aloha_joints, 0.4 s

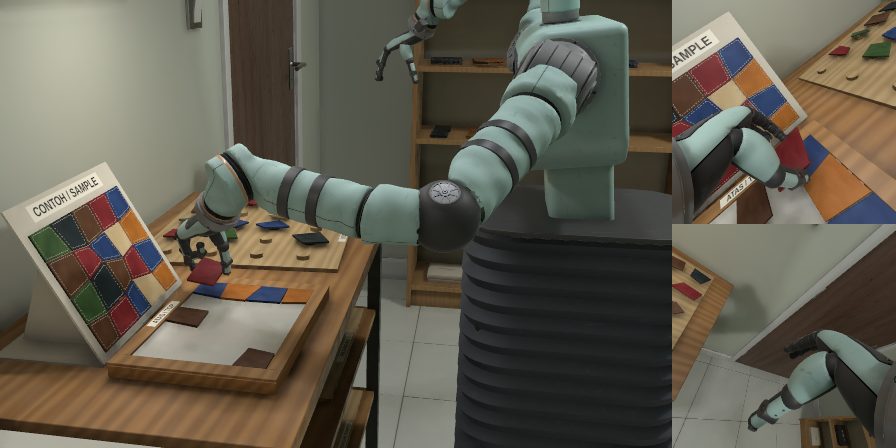R joints 32 142 -25 140 102 -51 90, 360 -376 275, 0 0 -100, 91 -42 0, 81, tips 13 -10 103, 18 89 104, 3 90 105. L joints 32 56 -14 84 94 -73 27, 558 355 67, -8 -30 -95, -99 16 3, 30, tips 13 -9 105, 12 -66 105, 6 -37 54. Torso joints 250. Base. Camera 146 1393 486, 19 -93 -30, -98 -20 0
[0.566, 0.982, -0.251, 1.458, 1.639, -1.272, 0.465, 0.37, 0.013, -0.009, 0.105, 0.012, -0.066, 0.105, 0.006, -0.037, 0.054, 0.554, 2.471, -0.441, 2.437, 1.781, -0.892, 1.575, 1.00, 0.013, -0.010, 0.103, 0.018, 0.089, 0.104, 0.003, 0.090, 0.105, 0.250, 0.000, 0.000, 0.000]

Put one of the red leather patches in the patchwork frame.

[0.512, 0.982, -0.222, 1.407, 1.576, -1.188, 0.512, 0.18, 0.014, -0.016, 0.104, 0.013, -0.060, 0.104, 0.006, -0.037, 0.054, 0.553, 2.470, -0.439, 2.437, 1.781, -0.893, 1.576, 1.00, 0.013, -0.010, 0.103, 0.018, 0.089, 0.104, 0.003, 0.090, 0.105, 0.250, 0.000, 0.000, 0.000]
